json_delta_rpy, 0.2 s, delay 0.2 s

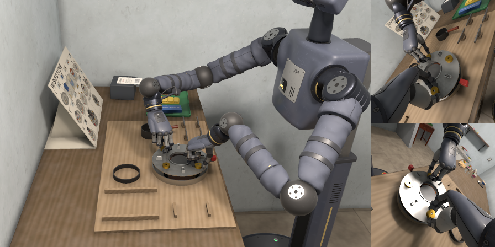R 523 -97 926, 0 -1 -100, -23 97 -1, 17, tips 13 31 124, 24 64 125, 7 64 125, -9 40 62, -21 40 55. L 425 27 927, 0 1 -100, -73 68 0, 17, tips 18 -31 124, 23 -63 125, 6 -63 124, -9 -40 61, -21 -39 55. Base. Camera 798 1145 1732, -24 -84 -48, -97 24 5

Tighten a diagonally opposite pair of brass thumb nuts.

{"right": {"position": {"x": -0.3, "y": 0.0, "z": -0.1}, "rotation": {"roll": -0.2, "pitch": 0.2, "yaw": -20.1}, "grip": 0.03, "thumb": {"thumb_x": 0.8, "thumb_y": -0.9, "thumb_z": 0.9}, "index": {"index_x": 0.1, "index_y": 1.4, "index_z": 0.6}, "ring": {"ring_x": 0.8, "ring_y": 0.8, "ring_z": -1.7}, "little": {"little_x": -0.3, "little_y": 1.3, "little_z": -2.0}}, "left": {"position": {"x": 0.7, "y": 0.2, "z": 0.7}, "rotation": {"roll": 0.2, "pitch": -0.3, "yaw": -18.5}, "grip": 0.00, "thumb": {"thumb_x": -1.1, "thumb_y": -1.0, "thumb_z": 0.0}, "ring": {"ring_x": 0.8, "ring_y": -0.8, "ring_z": -1.5}, "little": {"little_x": -0.2, "little_y": -1.0, "little_z": -0.8}}}
